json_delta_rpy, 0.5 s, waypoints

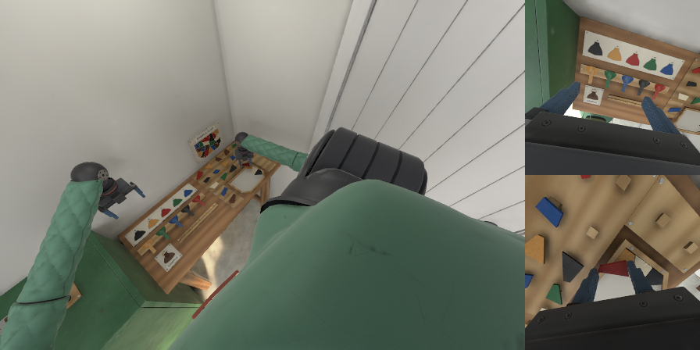R 628 -635 47, 0 0 -100, -68 -73 0, 52. L 762 -36 263, 0 0 -100, 0 -100 0, 110. Base. Camera 106 -68 930, 34 -50 -80, -83 -57 0

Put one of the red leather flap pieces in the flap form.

{"right": {"position": {"x": -25.8, "y": 9.8, "z": -22.6}, "rotation": {"roll": -0.1, "pitch": 0.3, "yaw": -15.3}, "grip": 0.45}, "left": {"position": {"x": 1.0, "y": 0.0, "z": -0.7}, "rotation": {"roll": 0.1, "pitch": 0.0, "yaw": 0.0}}}
